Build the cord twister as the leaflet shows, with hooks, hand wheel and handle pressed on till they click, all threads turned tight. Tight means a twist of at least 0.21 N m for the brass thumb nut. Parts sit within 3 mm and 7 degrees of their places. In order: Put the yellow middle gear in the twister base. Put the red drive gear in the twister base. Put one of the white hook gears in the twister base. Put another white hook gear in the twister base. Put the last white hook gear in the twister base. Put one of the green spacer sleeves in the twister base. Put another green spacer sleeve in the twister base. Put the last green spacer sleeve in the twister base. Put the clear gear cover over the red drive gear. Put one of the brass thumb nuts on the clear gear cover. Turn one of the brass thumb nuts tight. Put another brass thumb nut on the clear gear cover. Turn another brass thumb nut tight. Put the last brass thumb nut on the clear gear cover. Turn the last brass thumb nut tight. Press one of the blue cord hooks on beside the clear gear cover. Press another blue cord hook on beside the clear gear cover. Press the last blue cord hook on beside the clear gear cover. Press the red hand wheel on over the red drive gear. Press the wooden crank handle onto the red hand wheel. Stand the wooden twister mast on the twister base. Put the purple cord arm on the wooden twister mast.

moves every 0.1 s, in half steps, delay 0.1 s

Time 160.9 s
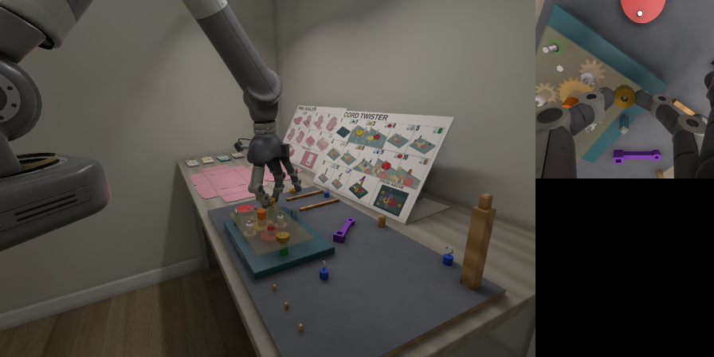C519 R496571422500600500566500575022t500476675i530601673m500521677r470601674e443423395

R502498499500606500500
R500500500500606500500
R500500500500608500500i500498501r500497501e466514541
R499498498500608500500
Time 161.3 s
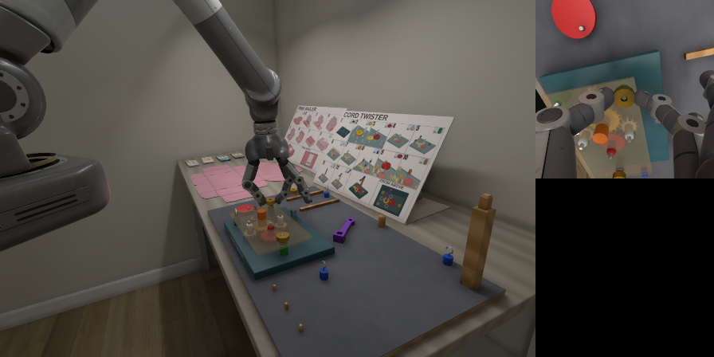C519 R496571422500600500600500502022t500476675i530596676m500521677r470596675e438425402

R500500500500608500500
R500500500500600500500t500507498m500490497
R500498500500562500500t500502499m500497499r500501500
R500500500499522498500t500499500i500501500m500501500
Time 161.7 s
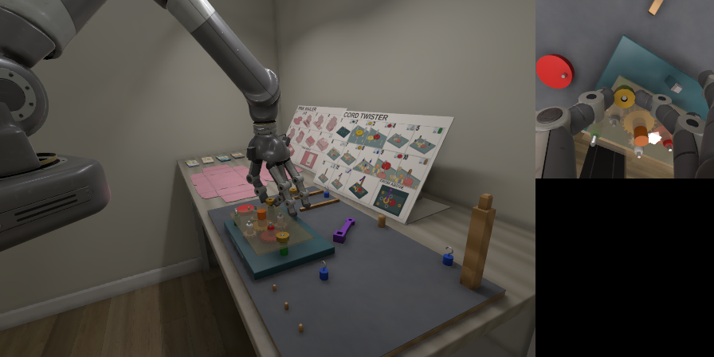C519 R496571422500600501570501429022t500476675i530595676m500521678r470594676e430429411

Rt500498500m500502500
Rt500497500m500502500
hold
hold
R499498498501454502500i500511493m500502500r500512494
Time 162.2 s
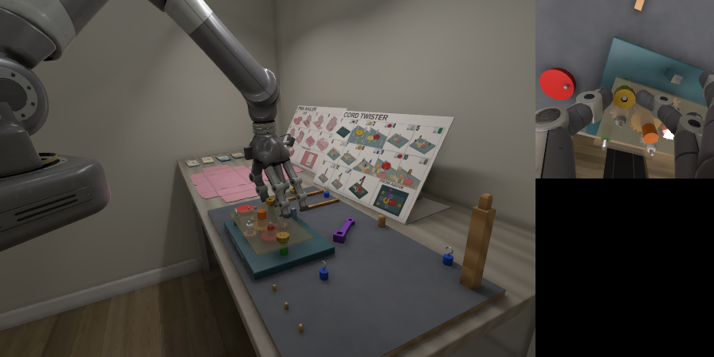C519 R496571422501600500563500422028t500473675i530596676m500524678r470596676e429430412

R500498500500406500500i500516491r500517491
R502500499500392500500i500516490m500502500r500522486
R500500500500392500500i500516489r500514490
R501498502500392500500i500513490r500511492
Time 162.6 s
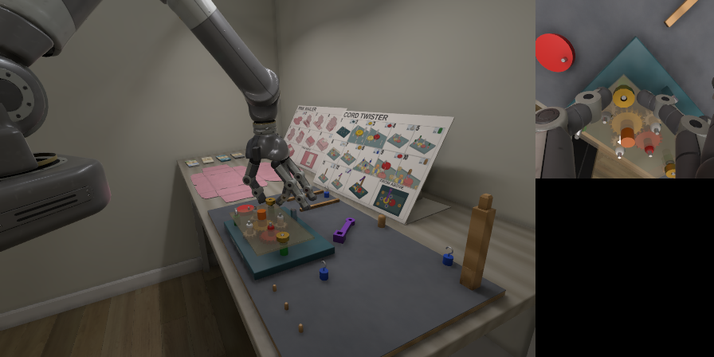C519 R496571421500600500595500467030t500472675i530610668m500526678r470612668e434427406

R500498500500392500500i500510492r500507494
R500500500500392500500t500499500r500505495
R500500500500394500500i500503498r500503497
R500500500498394501500
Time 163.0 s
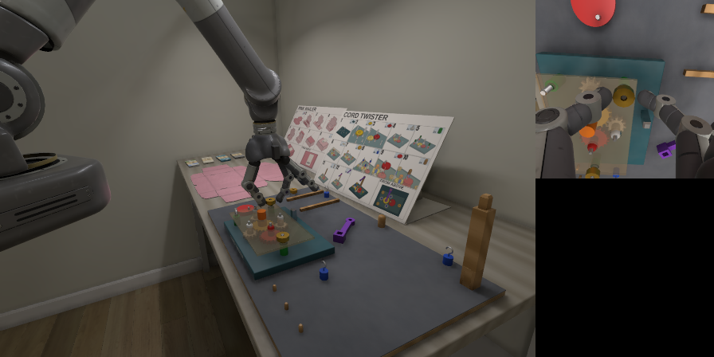C519 R496571422500600500587500549031t500472675i530623658m500526678r470623659e441424398

R500500500500392500500
R500500500500392500500
R500500500500394500500i500502498r500501500e521498473
R498500501500394500500
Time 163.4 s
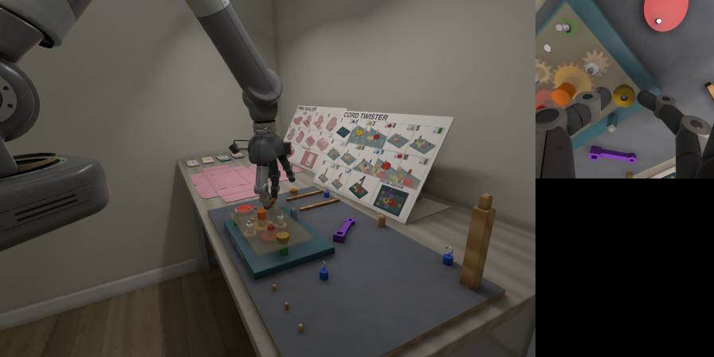C519 R496571422500600500523500597032t500471675i530623659m500526678r470624657e447422390

R498500501500392500500
R499500498498392501500
R499500498498394501500
R500500500500394500500
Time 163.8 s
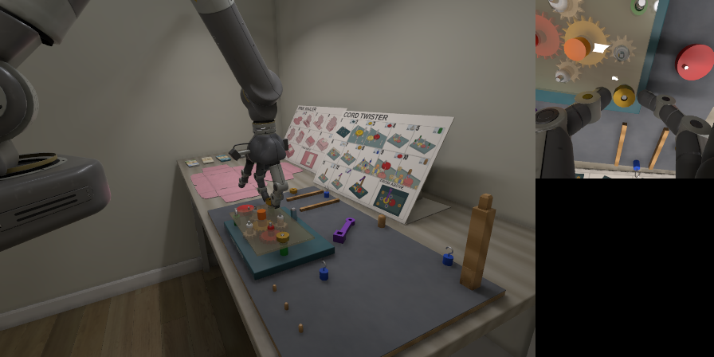C519 R496571422500600499443501582032t500471675i530623659m500526678r470625657e452422384

R500500500501400502500t500503500i500502498m500496500
R499500498501438502500t500504500m500495500
R500500500500478500500
Rt500504500i500502498m500499500
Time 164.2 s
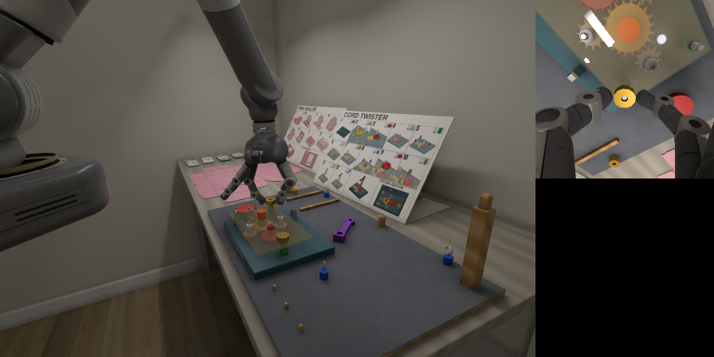C519 R496571421500600500404500528027t500473675i530623659m500524678r470625657e456423378

R500500500500512500500t500501500m500496499r500499501
R500500500500550500500t500505498i500499501m500490496r500496504
R501500502500588500500t500508497i500494505m500485494r500492507
R501500502500606500500i500491507m500486495r500492507e475496534
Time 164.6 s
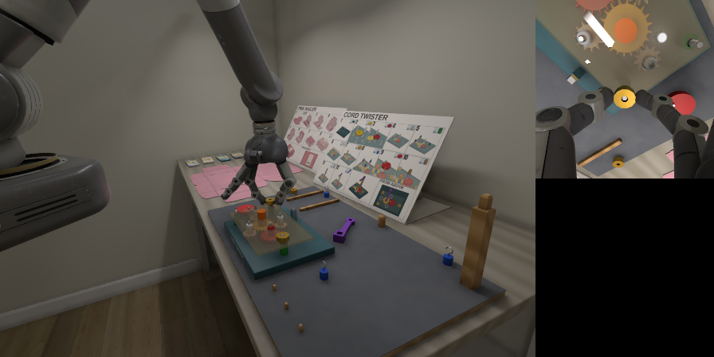C519 R496571421500600499409500541024t500475675i530621660m500522678r470624658e455423379

R502500499500608500500t500508498i500491507r500492507
R502500499500608500500i500492506r500491506
R502500499500608500500i500493505r500493505
R502500499500608500500i500496503r500496503
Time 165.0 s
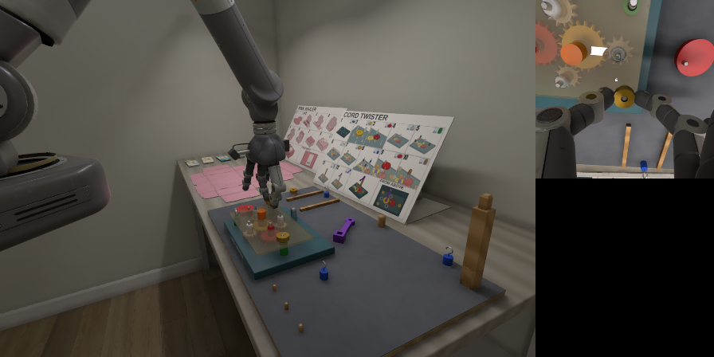C519 R496571422499600500469500595022t500476675i530612667m500521677r470613667e450422386

R502500499500608500500
R502500499500608500500
R502500499500606500500
R502500499500606500500
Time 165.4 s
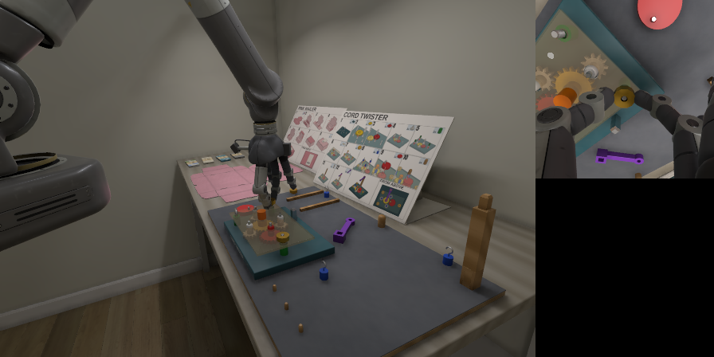C519 R496571422499600500549500587022t500476675i530608670m500521677r470608670e445423393

R502500499500606500500
R501500498498608501500e466510541
R499500498498608501500
R499500498499606498500
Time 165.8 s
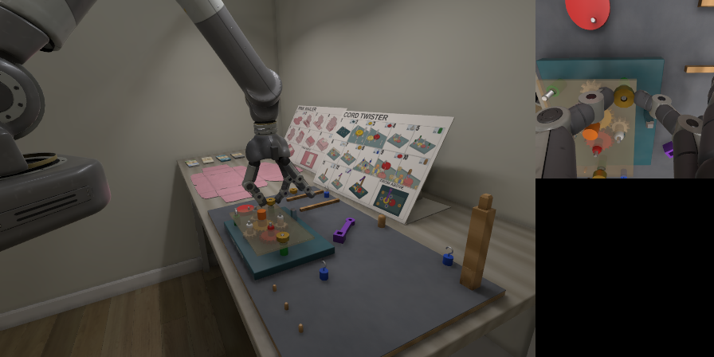C519 R496571422499600500598501522022t500475676i530608670m500521677r470608670e439425401

R499500498499606498500
R499500498500608500500
R499500498500600500500t500507497m500491497
R499498498500562500500t500502499m500497499
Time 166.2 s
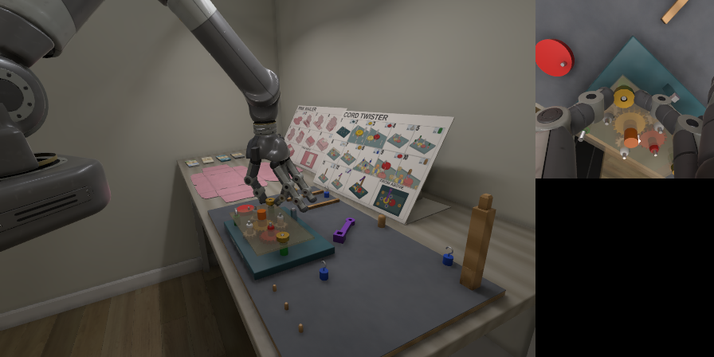C519 R496571422500600500582500443022t500475676i530608670m500521677r470608670e432428409

R500498500500522500500t500499500m500501500
R500500500t500498500m500502500
Rt500497500m500503500
Rt500498500m500502500
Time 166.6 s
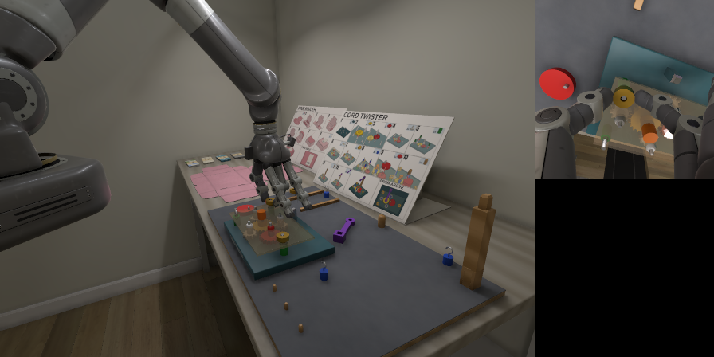C519 R496571421500600501563501422026t500473676i530608670m500523678r470608670e430430412

hold
R500500500500492500500i500507495m500502500r500507495
R498500501500454500500i500511491r500511491
R498500501500412500500r500510492
R501498498500394500500i500509493m500501500r500509493
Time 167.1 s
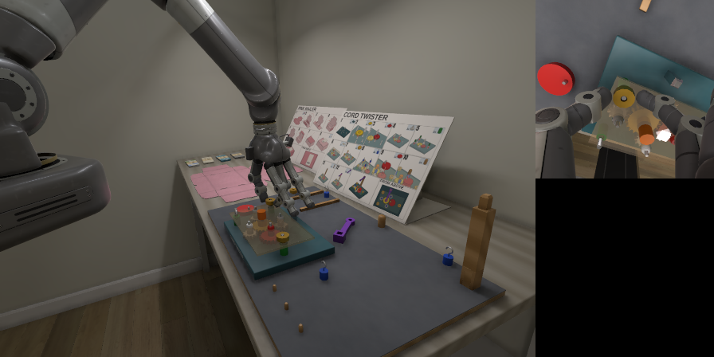C519 R496572422500600500574500433030t500472676i530613667m500525678r470613667e431429410

R502498499500392500500i500508493r500508493
R501500502500392500500i500508493r500509492
R500500500500392500500i500508493r500505496
R500500500500394500500i500507494r500505496
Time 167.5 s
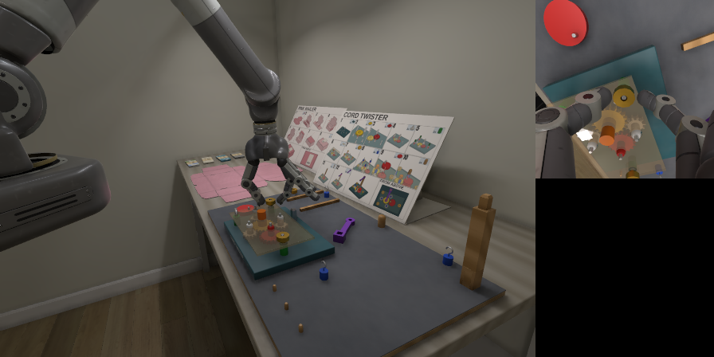C519 R496571422500600500600500509031t500472676i530618663m500526678r470618662e438425402

R500500500500394500500i500505496r500505496
R498500501500392500500i500503497r500503497e523494472
R500498500500392500500
R500498500500392500500i500501499
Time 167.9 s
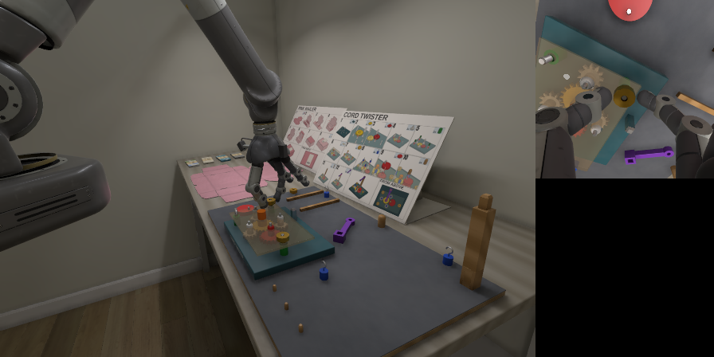C519 R496571422500600500560500580031t500472676i530624658m500526678r470623658e444423395

R500500500500394500500
R500502500498394501500
R500500500498394501500
R498500501501392502500
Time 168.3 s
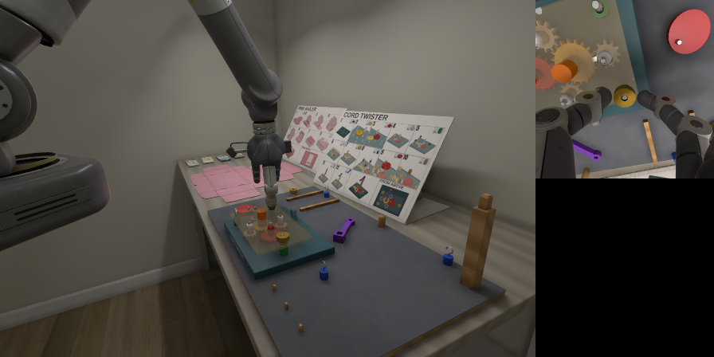C519 R496571422500600499482501598031t500472676i530625657m500526678r470624657e449422388

R499500498501392502500
R499500498500394500500
R500500500500400500500t500504500m500497500
R500500500500438500500t500505500m500496500
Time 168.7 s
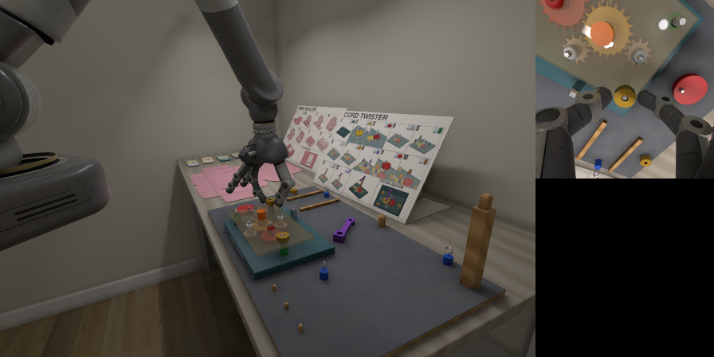C519 R496571422500600499415500552031t500472676i530625657m500526678r470625657e455422380

R500500500500480500500
Rt500501500m500499500
R498500501500510500500t500503499i500497503m500494498r500497503
R500500500500548500500t500507497i500493506m500489496r500493506
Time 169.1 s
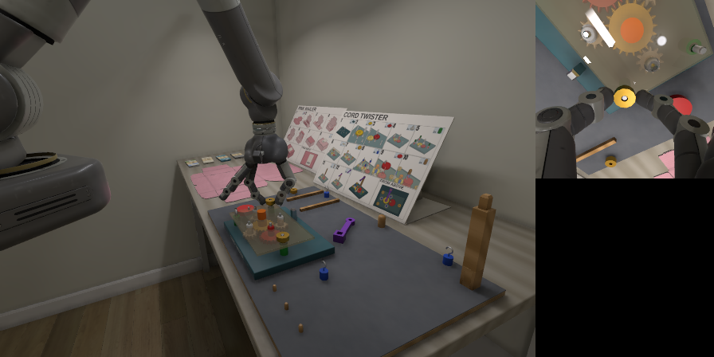C519 R496571422500600499404500526025t500475676i530625657m500523678r470625657e457423378

R500500500500588500500t500509497i500493506m500487496r500493506e477496530
R500500500500606500500t500509497i500492506m500487496r500492506
R500498500500608500500i500492506r500492506
R500498500500608500500i500492506r500492506
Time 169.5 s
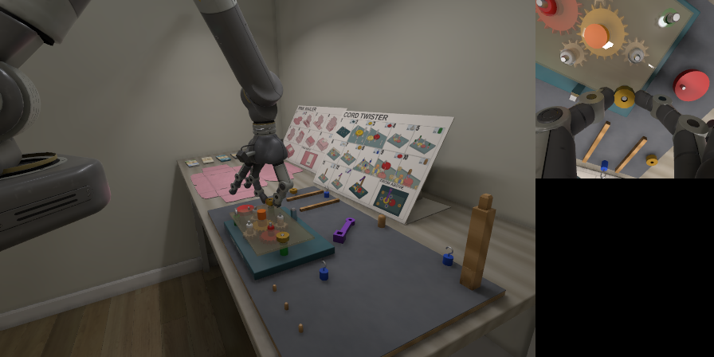C519 R496572422500600499433500574022t500476675i530617663m500521677r470617663e453422383

R502500499500608500500i500492505r500492505
R502500499500608500500i500492505r500492505
R502498499500608500500i500493505r500492505
R500498500500608500500i500492504r500492505
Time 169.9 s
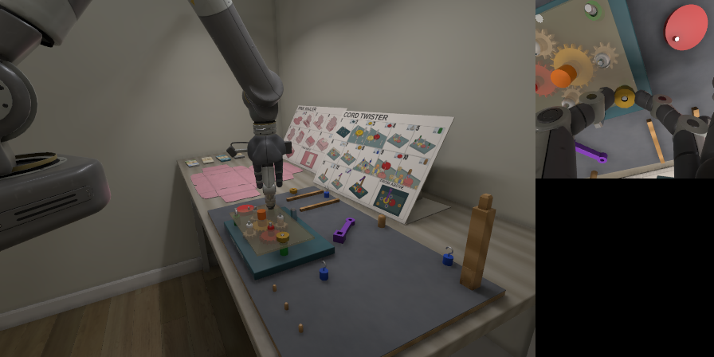C519 R496572422499600500510500600022t500476675i530607670m500521677r470607670e448422389

R500498500500606500500i500496502
R502498499500608500500i500500499e468508539
R502498499500608500500i500497501
R500498500498606499500
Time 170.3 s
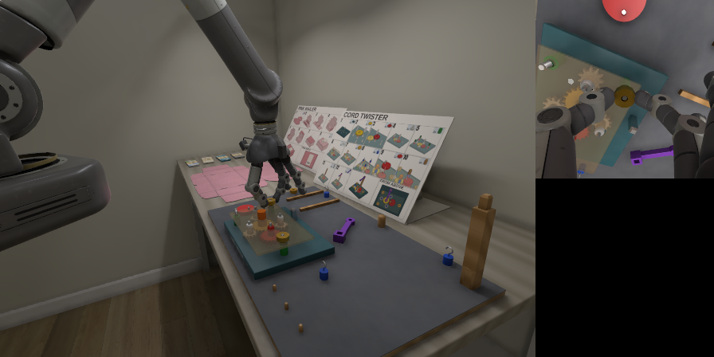C519 R496572422499600501580500560022t500476675i530602673m500521677r470600675e442424397

R501500498498606501500t500509497i500494503
R501498498500608500500
R499498498500608500500
R499500498500606500500
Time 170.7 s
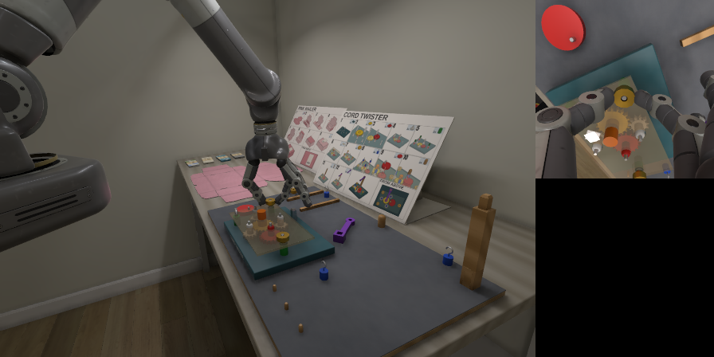C519 R496572422499600500598501481022t500476675i530597676m500521677r470600675e435426405

R499498498500598500500t500507498i500499500m500491497
R499498498499562498500t500502499m500497499
R499500498499522498500t500499500i500501500m500501500
R499498498500504500500t500498500m500502500
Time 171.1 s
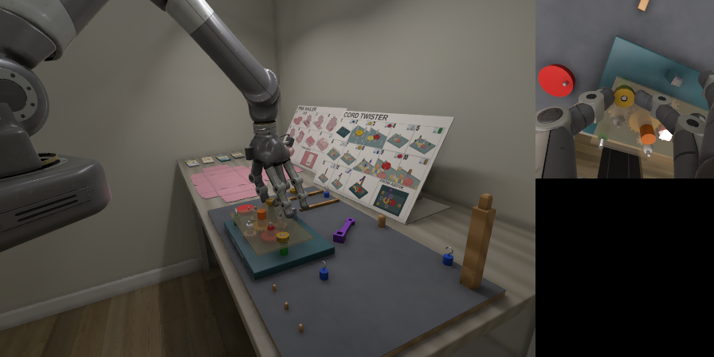C519 R496572422500600500564500423023t500475676i530595676m500521677r470600675e430430412

Rt500498500m500503500
R500500500m500502500
Rt500499500
R500500500500492500500
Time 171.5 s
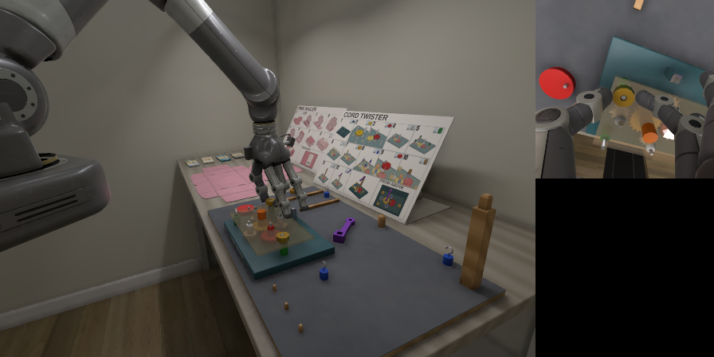C519 R496571421500600500563500422028t500473676i530597676m500524678r470600675e429430412

R500500500500454500500
R500500500500412500500i500513492m500501500r500512492
R502500499500394500500i500516490m500502500r500518488
R501500502500392500500t500499500i500516490r500519487
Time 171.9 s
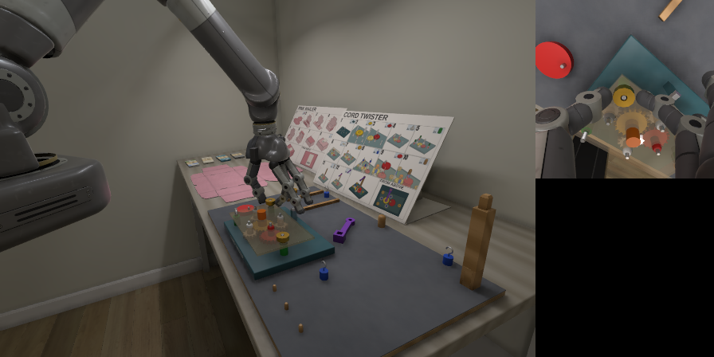C519 R496571421500600500591500458029t500472676i530603673m500525678r470605671e433428408

R499498502500392500500i500515490r500514490
R500498500500392500500i500512491r500508493
R500500500500392500500i500509493r500504496
R500500500500394500500r500503497
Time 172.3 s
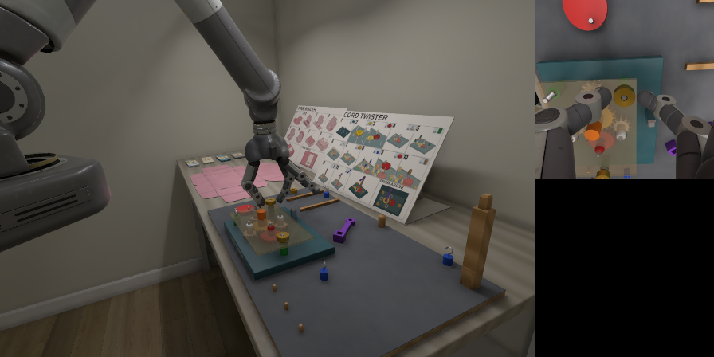C519 R496571422500600500592500539031t500471676i530621660m500526678r470622659e439424400

R500500500498394501500i500504496
R500500500498392501500
R500500500500392500500
R500498500501394502500e523496470
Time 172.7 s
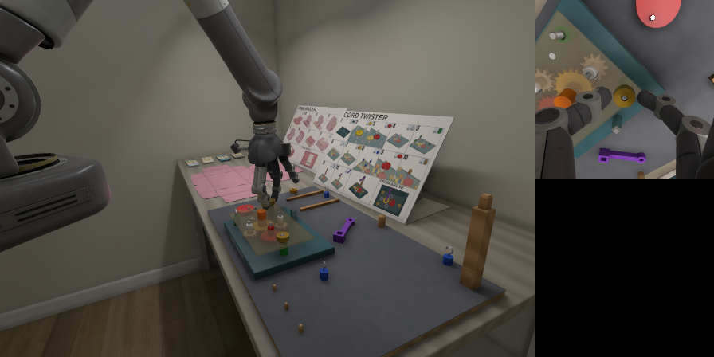C519 R496572422500600499533501595031t500471676i530621660m500526678r470624657e445423392

R498500501501394502500i500503497
R498500501500392500500
R499500498500392500500i500503497
R499500498500394500500
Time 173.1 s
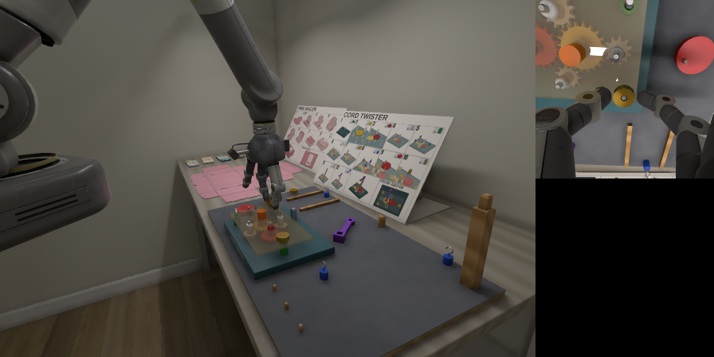C519 R496571422500600500452500588031t500471676i530620661m500526678r470624657e451422386

R500502500500394500500i500503497
R500500500500400500500t500504500i500505495m500497500
R500500500500438500500t500505500m500496500
R500500500500478500500t500505500
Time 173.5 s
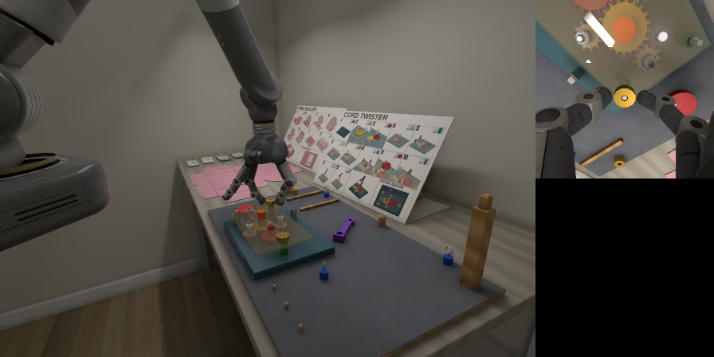C519 R496571422500600500405500530029t500473676i530619662m500525678r470624657e456423379

R498500501500498500500t500501500m500499500
R500500500500510500500t500504498i500504497m500494498r500497502
R500500500500550500500t500508497i500499500m500489496r500493506
R500500500500590500500t500509497i500495504m500486496r500492506
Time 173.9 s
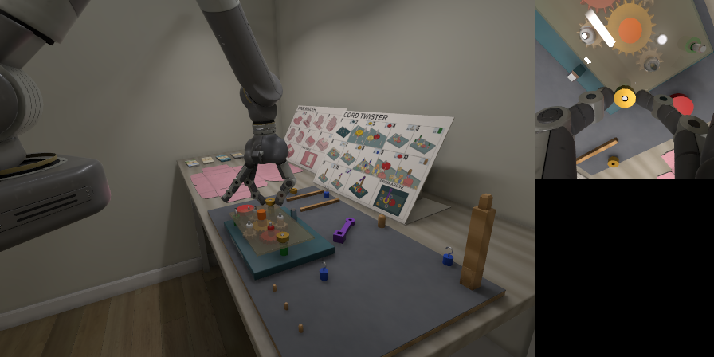C519 R496572421500600499406500534024t500476676i530620661m500523677r470623658e456423378

R501498502500606500500i500492506r500492506
R501498502500608500500t500509497i500492506m500487496r500492506e473498535
R500498500500608500500i500492505r500492505
R500498500500608500500i500492505r500492505
